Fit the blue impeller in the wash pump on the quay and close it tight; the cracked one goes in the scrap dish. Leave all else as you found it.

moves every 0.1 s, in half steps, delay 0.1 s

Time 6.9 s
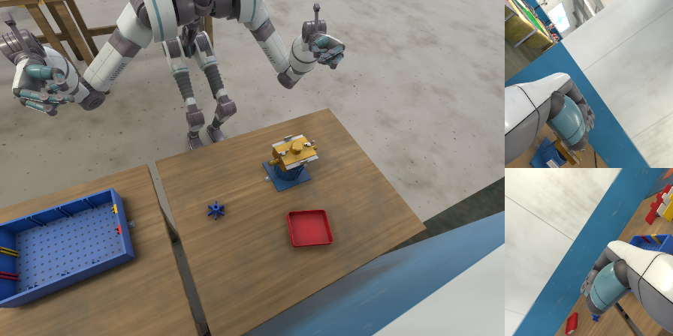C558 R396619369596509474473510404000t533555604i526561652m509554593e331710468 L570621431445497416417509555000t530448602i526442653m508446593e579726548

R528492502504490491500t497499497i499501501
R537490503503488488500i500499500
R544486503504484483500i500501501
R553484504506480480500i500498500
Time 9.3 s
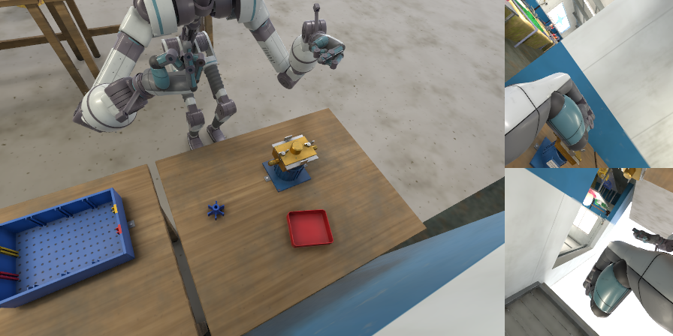C558 R478581372532406487593528522000t529554600i526560654m509554593e359694423 L570621431445497416417509554000t530448602i526442653m508446593e579726548

R605534457578462499500e519452457
R608550456580464503500e518450459
R608562456582468506500e517446461
R606570455584472508500e518442462
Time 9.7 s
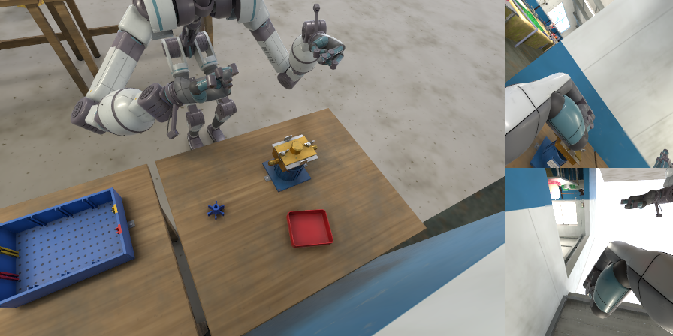C558 R500591361540425448583506555000t529554600i526560654m509554593e365686414 L570621431445497416417509554000t530448602i526442653m508446593e580726548

R596570453585476509500
R583566452588482508500
R568556452589488506500e524440463
R558544457589494504500e524436463
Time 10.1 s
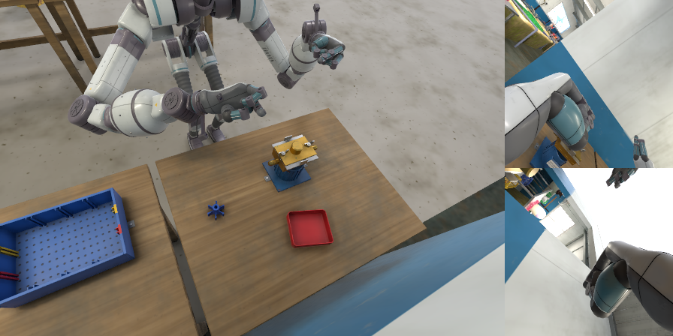C558 R518607351551468420576473559000t529554600i526560654m509554593e371676407 L570621431445497416417509554000t530448602i526442653m508446593e579726548

R545532461588498501500e526432464
R538524468588500501500e531434468
R532520478587504500500e532436471
R527516489582508499500e533436472
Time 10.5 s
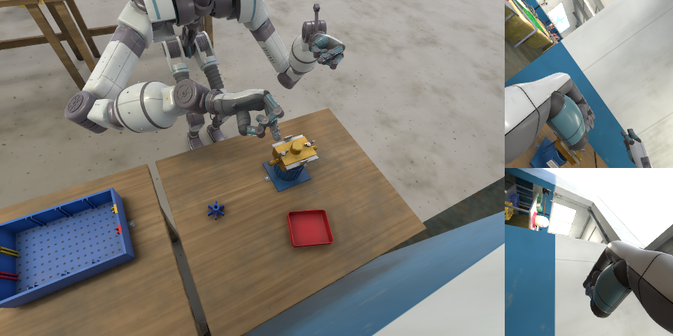C558 R527615343551519416576444533000t529554600i526560654m509554593e377664401 L570621431445497416417509554000t530448602i526442653m508446593e579726548

R523516498578510499500e531438475
R518512505574512501500e532440478
R514512512568514502500e529440481
R509512518563516503500e527442484
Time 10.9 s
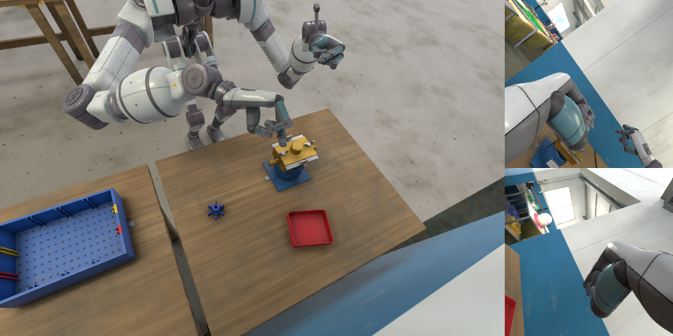C558 R530620345544560433577436494000t529554600i526560654m509554593e384653396 L570621431445497416417509554000t530448602i526442653m508446593e580726548

R506514523557516504500e523444487
R503514524550516507500e522446488
R500516522545516508500e518450491
R497514522539516509500e519452493
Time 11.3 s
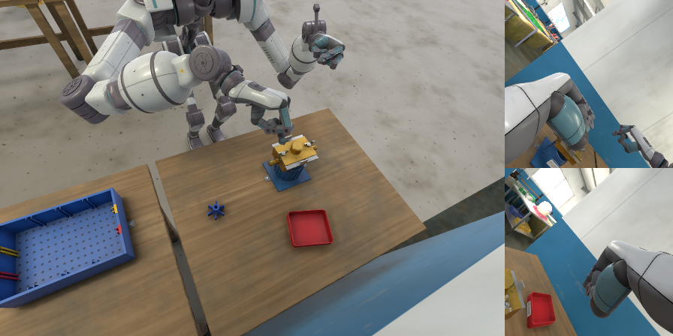C558 R531624350535582455577447464000t529554600i526560654m509554593e388642394 L570621431445497416417509554000t530448602i526442653m508446593e580726548

R495514523537516510500e518454495
R494514520531516511500e512458496
R492516516525514509500e507462497
R491514513522512510500e508464498
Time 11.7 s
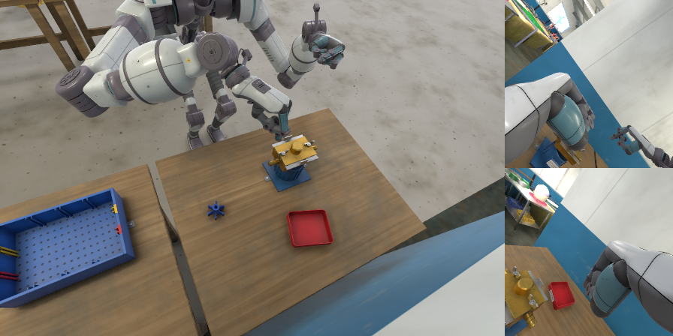C558 R529628355525592471575463445000t529554600i526560654m509554593e390634393 L570621431445497416417509554000t530448602i526442653m508446593e580726548

R489510512518512509500e506472499
R492508512516510508500e510474499
R493510510513508506500e507478500
R494504506511508505500e504476501
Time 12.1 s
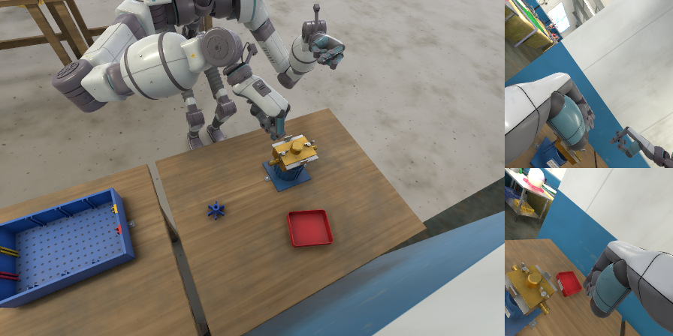C558 R527630358518596480572474436000t529554600i526560654m509554593e391628393 L570620431445497416417509554000t530448602i526442653m508446593e579726548

R494506506508506506500
R495502504505504503500
hold
hold
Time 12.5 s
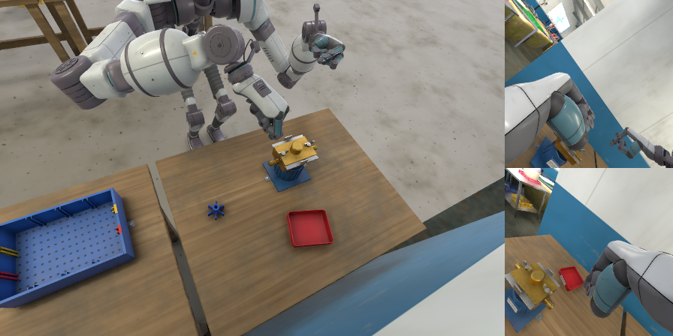C558 R526631359515598484570478433000t529554600i526560654m509554593e392626393 L570621431445497416417509555000t530448602i526442653m508446593e579726548

R500500500
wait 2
R502502501 L501504491503502492500
L499508480508506484500
R503506502 L499514468514508476500
R503508502 L497518462515510469500
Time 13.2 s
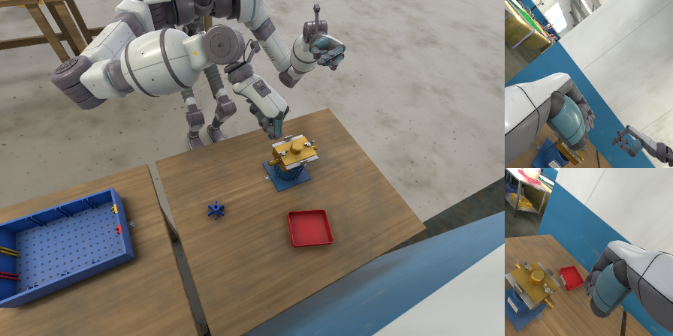C558 R526631359515598484570478433000t529554600i526560654m509554593e392627393 L570622429443504418419513557000t530448602i526442653m508446593e585721549

R505512503 L497518457515510467500
R507512504 L497518457517512468500
R509516508 L497518457518512466500
R509518508 L499518458518510466500
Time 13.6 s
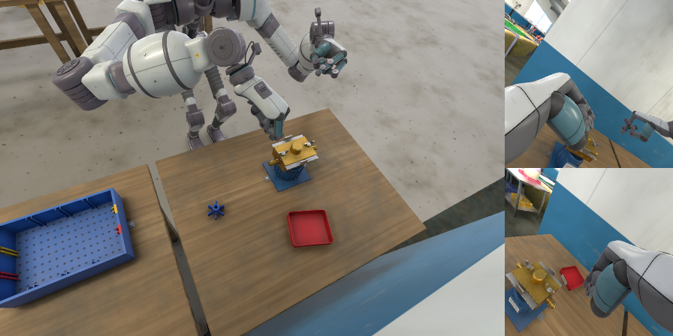C558 R527633360515598484570478433000t529554600i526560654m509554593e392628393 L569626421440523423426523564000t530448602i526442653m508446593e594712549

R511522509 L497520457518510466500
R511524509 L495520456518512466500
R514528512 L494518455516512465500
R516528513e506506499 L495518456516510465500
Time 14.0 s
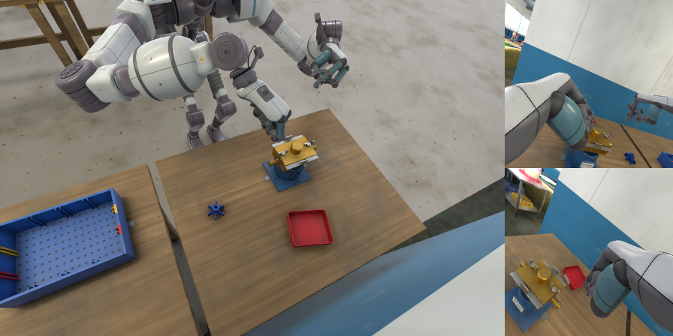C558 R529638362515598484570478433000t529554600i526560654m509554593e394630392 L568632412444549433440531574000t530448602i526442653m508446593e605696544

R517532514 L494520458518510466500
R517532514 L494520458518510466500
R519532515 L493518457516512465500
R519530515 L492520454515512467500
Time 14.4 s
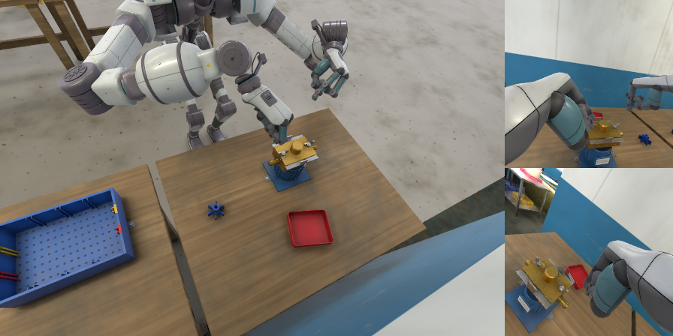C558 R533644365515598484570478433000t529554600i526560654m509554593e396633392 L568637404453569444454535582000t530448602i526442653m508446593e609686535

R517526514 L492520454517510468500
R514522512 L493522457518510466500
R512520511 L492520458518510466500
R511520509 L492522458516510465500
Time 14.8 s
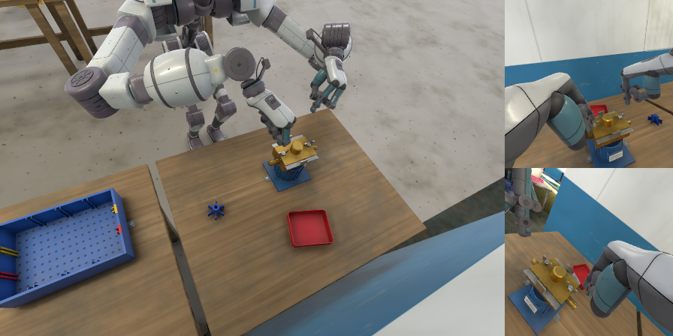C558 R536650367515598484571478433000t529554600i526560654m509554593e398635392 L567642395468584457470534589000t530448602i526442653m508446593e610678523

R511518509 L492526458516510465500
R509514508 L492528461516510465500
R508510506 L491530463517510468500
R505508503 L492530466517510468500
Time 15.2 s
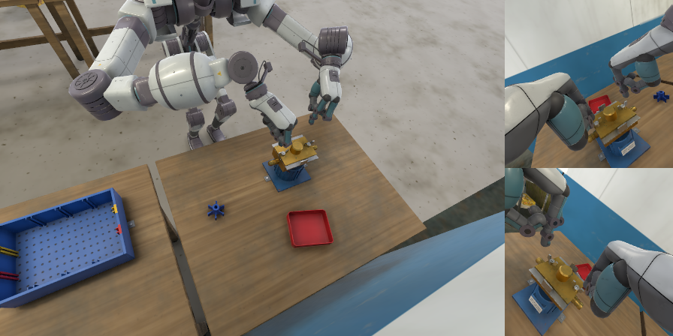C558 R538653369515598484571478433000t529554600i526560654m509554593e399637392 L566648388484593468483530594000t530448602i526442653m508446593e609672515

R503506502 L493528471513510473500
L496520478509508479500
R502500501 L498512489505504489500
Re500492500
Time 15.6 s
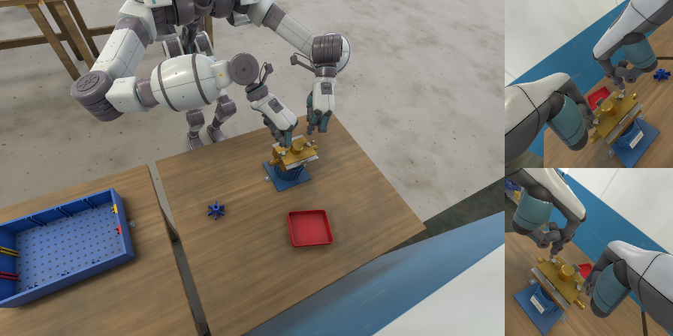C558 R539654369515598484571478433000t529554600i526560654m509554593e400637392 L565654382501598478495522597000t530448602i526442653m508446593e607667506

hold
hold
R499516504500498500500 L498518503
R499532509 L497534505
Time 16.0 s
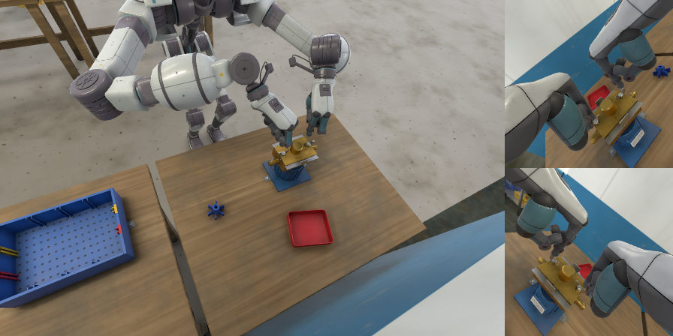C558 R539654370515598484571478433000t529554600i526560654m509554593e400637392 L565654382502598478495522597000t530448602i526442653m508446593e607667507

R500544507 L499546504
R501542503 L499542502
R492530490 L491530492
R486514478 L483514482
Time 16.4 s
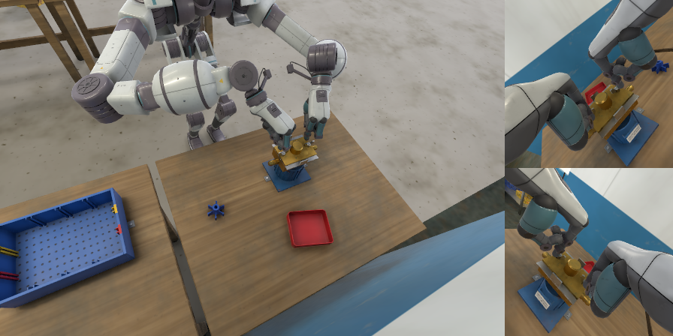C558 R539662371515598484571478433000t529554600i526560654m509554593e398641392 L565663383502598478495522597000t530448601i526442653m508446593e606672509

R486504474 L485504476
R497504476e496494499 L493502478
R507502478 L504502479e497492486
R512500479 L509500479i499498501
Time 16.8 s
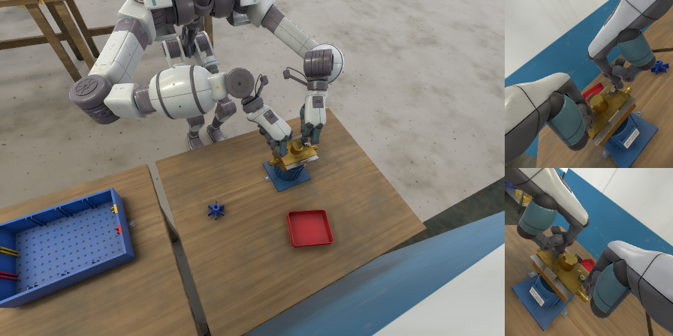C558 R537663366515598484571478433000t529554600i526559653m509554593e397641392 L563664379502598478495522597000t530448601i526442653m508446593e604672505

R516500479 L514500478
R523500484i500502501 L520500480i499497501
R532500492 L530500487
R538500504i500502501 L537500498
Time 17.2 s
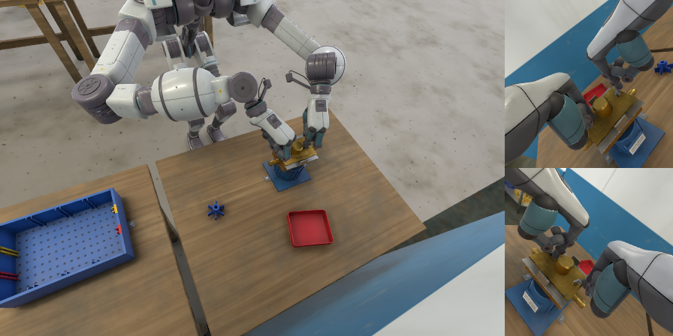C558 R539663363515598484571478433000t529554600i526559653m509554593e399641392 L565663375502598478495522597000t530446600i526442653m508446593e604671504

R534500518 L537502513i500498501
R528500530 L531502525
R511500538 L517500533
R497498541 L503498538
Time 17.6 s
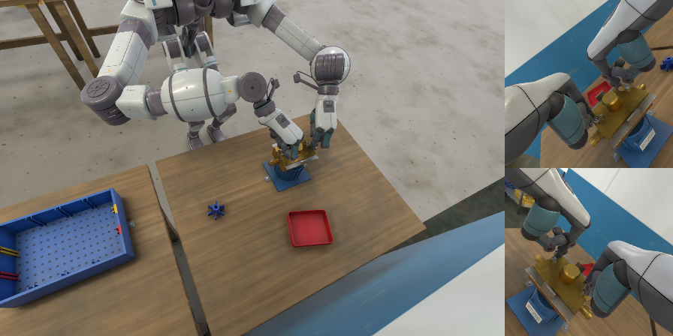C558 R546663365515598484571478433000t529554600i526561654m509554593e405641392 L571664376502598478495522597000t530445600i526438654m508446593e606671507

R480498534e480494501 L487498534i500502499
R470500523 L474500528
R462500506i500498499 L466500516i500503499
R462500492 L461500501i500501500
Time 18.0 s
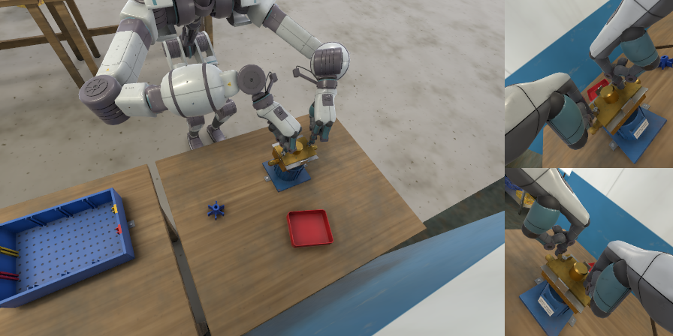C558 R543663372515597484571478433000t529555600i526562654m509554593e401641392 L569663384502597478495522597000t530446600i526440654m508446593e608672512

R468500476i499498499 L465500484
R479500467 L472500474i500501500
R493502460 L486500464
R509502461 L499500461
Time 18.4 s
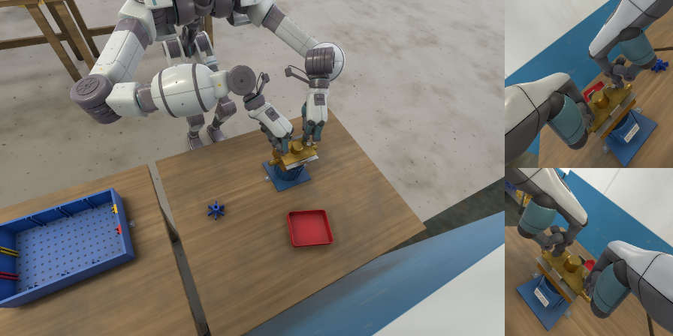C558 R537663368515597484571478433000t529554600i526559653m509554593e397642392 L563663381502598478495522597000t530446600i526441653m508446593e605672507

R524502471i499502501 L516502465
R534500482e531492497 L528502473i499498500e500488493
R540500498 L537500488
R537500513 L539498502
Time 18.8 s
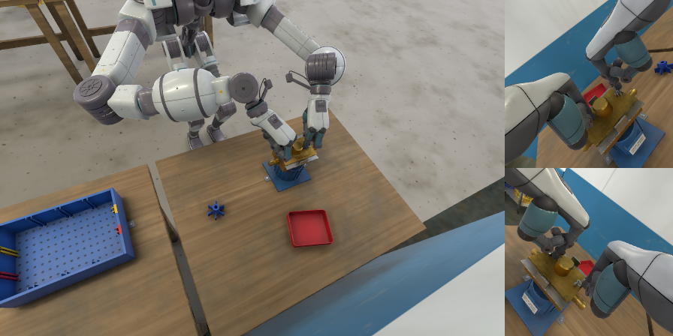C558 R541663362515598484571478433000t529554600i526559653m509554593e402641392 L566664374502598479495522598000t530446600i526441653m508446593e604670504

R527500528i499501500 L536500519i499498501
R516500537 L527500528
R500500540 L512500537
R486498536 L498498539i500501500
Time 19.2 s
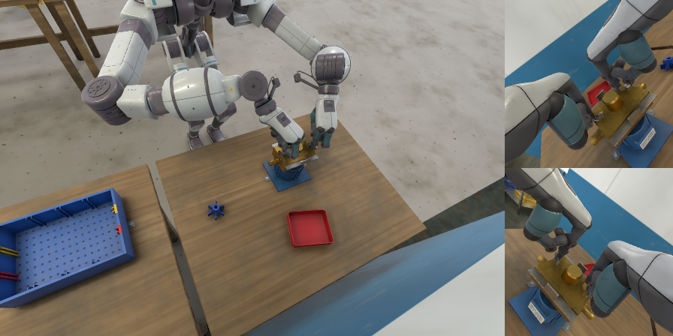C558 R546663367515598484571478433000t529555600i525562654m509554593e406641392 L572664378502598478495522597000t530446600i525438654m508446593e607671510

R471498526i500498499 L482500534
R463498512e463494502 L472500524i500503499
R462500496i500496499 L463500509
R464500481i500495499 L460500495
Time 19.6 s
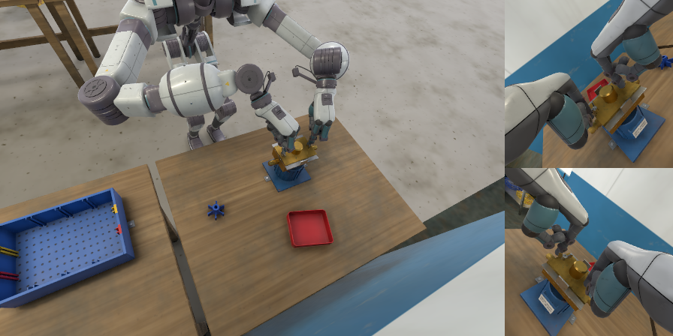C558 R541663372516597484571478434000t529555600i525563654m509554593e400641392 L569664384502597478495522597000t530445600i525438654m508446593e608672512

R473500465502500501500i500496499 L464500478i500504499
R487500458i500497499 L473500468
R506500458 L489500462
R522502467 L505500463
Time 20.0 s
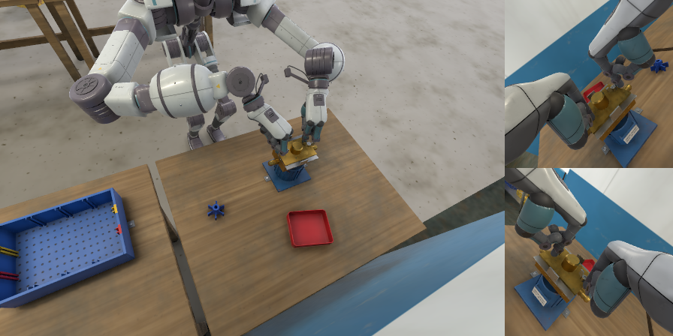C558 R537663366515598484572478434000t529554600i526558653m509554593e397641392 L562663380502598478495522597000t530446600i526442653m508446593e604672506

R533502479 L521500468
R538502494i499501500 L532500478i500499500e502488497
R537500510i499501500 L538502494
R532500524i499501500e526494498 L541500508
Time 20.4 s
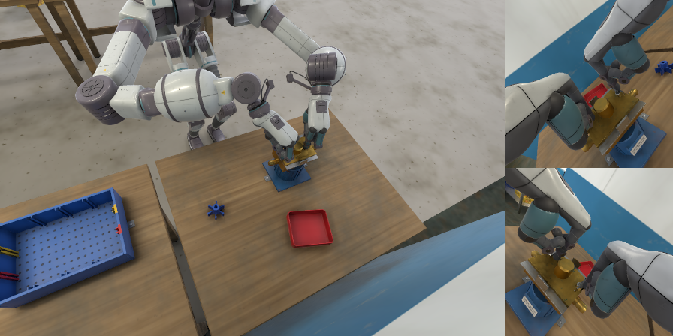C558 R543663363515598485571479433000t529554600i526559653m509554593e404641392 L566663374502598479495522598000t530446600i526441653m508446593e604670504

R520500535 L533502522i499499500
R507500540i499501500 L522500532i499498500
R489498538 L506500538
R475498531i499501500 L492498538
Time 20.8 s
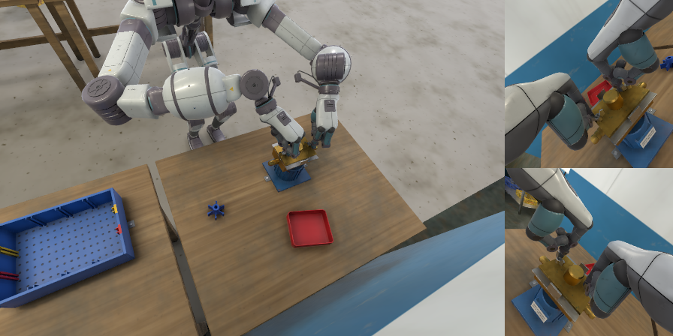C558 R546663369515598484571478433000t529554600i526560654m509554593e405641392 L572664378502598478495522597000t530446600i526440654m508446593e607671510

R463498516 L477500531
R461500501 L468500519
R465500484e469496503 L462500503
R473500472e472494503 L462500489
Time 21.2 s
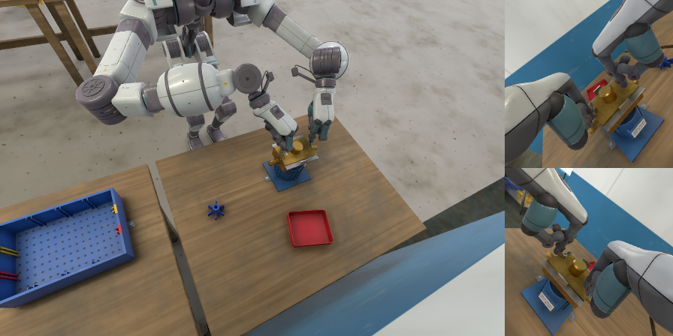C558 R541663372515598484572478434000t529554600i526560654m509554593e400642392 L569663384502597478495522597000t530446600i526440654m508446593e608672512

R487500462e487494501 L469500477
R499502458 L481500468i499498501
R517502463 L497500462
R529502474i499503501 L511502462
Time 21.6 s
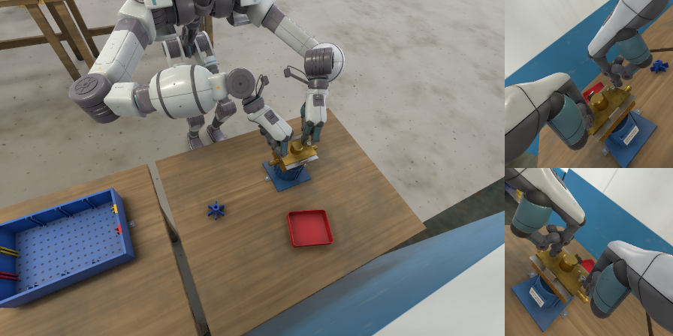C558 R537663366515598484572478434000t529554600i526558653m509554593e397641392 L563663380502598478495522597000t530446600i526441653m508446593e605672507

R538502489i499504501 L524502471
R539500507i499503501 L535502483
R533500522 L539500499
R526500534 L537498513
